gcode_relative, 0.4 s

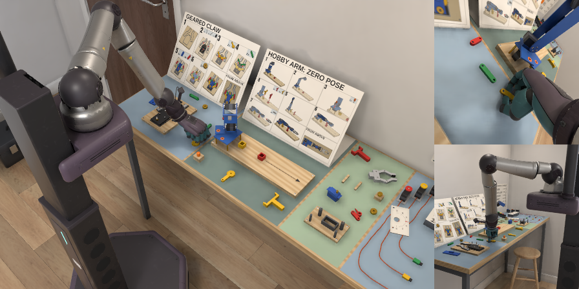R 457 -34 -4, 0 -1 -100, 44 -90 1, 4, tips 17 33 107, 18 60 108, 7 43 74, -10 40 66, -21 39 60. Base. Camera -392 -955 1248, 50 48 -72, 67 -74 -3

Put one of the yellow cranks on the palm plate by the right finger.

G91 G1 X-0.3 Y-0.2 Z0.3 A0.0 B0.0 C0.0 S0.9
M100 (thumb) 0.8 2.3 -0.8
M100 (index) 0.7 -0.8 -0.3
